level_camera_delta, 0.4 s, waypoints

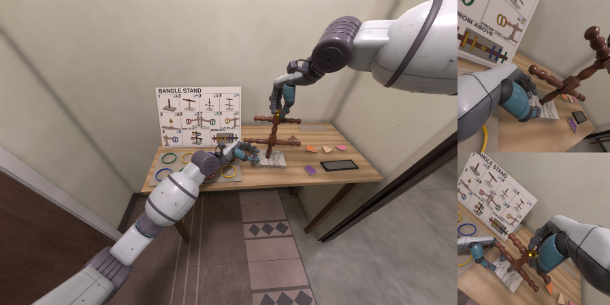R 192 290 521, -1 100 -1, -25 1 97, 15, tips 20 40 152, 34 77 154, 9 73 153. L 123 508 504, 94 34 -6, -2 -12 -99, 30, tips 22 -33 153, 34 -83 155, 9 -83 155. Base. Camera 555, 0 69 72, 100 0 0

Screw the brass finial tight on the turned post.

R498500502500571499486t505508498i499494498m500499500 L500504500499500501502t500500500i500500500m499497501
